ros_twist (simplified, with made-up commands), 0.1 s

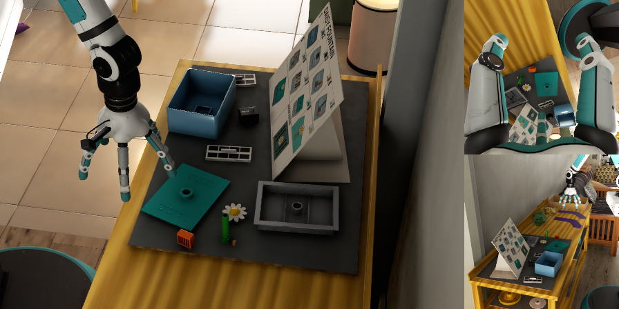R 429 -257 311, 0 0 -100, 0 100 0, 158, tips 0 -90 147, 85 -28 147, 53 73 147, -53 73 147, -85 -28 147. Base. Camera 587 -1390 1338, 3 75 -67, 100 -4 0

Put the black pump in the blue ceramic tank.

twist: {linear: {x: 0.000, y: 0.000, z: -0.029}, angular: {x: 0.00, y: 0.00, z: 0.00}}
gripper: {position: 0.158}
thumb: {thumb_x: 0.000, thumb_y: 0.000, thumb_z: 0.000}
index: {index_x: 0.000, index_y: 0.000, index_z: 0.000}
middle: {middle_x: 0.000, middle_y: 0.000, middle_z: 0.000}
ring: {ring_x: 0.000, ring_y: 0.000, ring_z: 0.000}
little: {little_x: 0.000, little_y: 0.000, little_z: 0.000}
cmd_vel: {linear: {x: 0.000, y: 0.000}, angular: {z: 0.00}}
